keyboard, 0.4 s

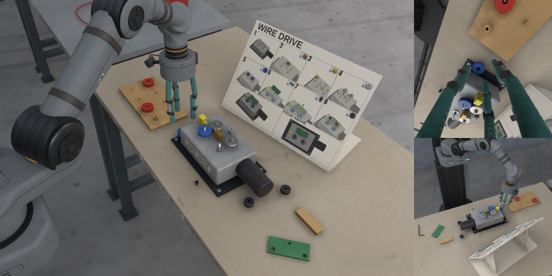R -65 805 927, 4 99 -10, -34 11 93, 58. Base. Camera 877, 1 70 71, 100 -2 0

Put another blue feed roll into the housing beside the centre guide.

> d1 f33 s4 e1
